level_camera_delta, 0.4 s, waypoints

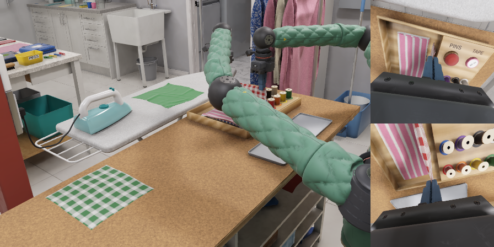R 296 551 1512, -1 100 0, 69 0 73, 2. L 141 553 1656, 0 100 0, 69 0 73, 2. Base. Camera 706, -2 42 91, 100 5 0

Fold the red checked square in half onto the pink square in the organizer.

R499504499500500500502 L499504500500500500504 B500500500
